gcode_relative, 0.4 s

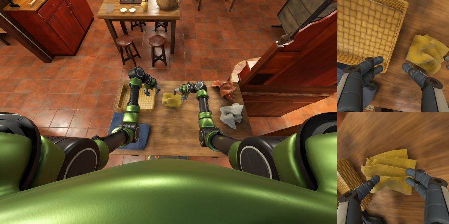R 608 -90 874, 13 31 -94, -35 -87 -34, 55, tips 0 -37 145, 12 36 146, -12 36 146. L 583 120 952, 0 0 -100, 17 -98 0, 41, tips 0 29 146, 12 -28 146, -12 -29 147. Base. Head 0 66. Camera 94 0 1693, 41 0 -91, 0 -100 0

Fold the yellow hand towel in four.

T1 G91 G1 X1.0 Y-5.2 Z-17.0 A0.0 B0.0 C0.0 S56.0
T2 G91 G1 X0.0 Y0.0 Z0.0 A0.0 B0.0 C0.0 S40.6
